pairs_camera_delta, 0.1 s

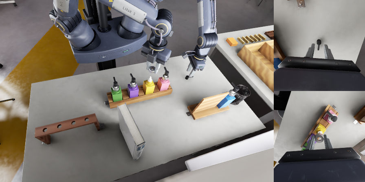R 72 -103 674, -6 56 83, 84 47 -26, 30. L 314 -111 865, -6 56 83, -11 -83 55, 32. Base. Camera 693, 5 -56 -83

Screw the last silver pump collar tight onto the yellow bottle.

R: position x=+7 y=+2 z=+14 rotation rx=-0.1 ry=-0.3 rz=-0.7 grip=-10 | L: position x=+0 y=+0 z=-1 | base forward=+0 left=+0 turn_left=+0.0
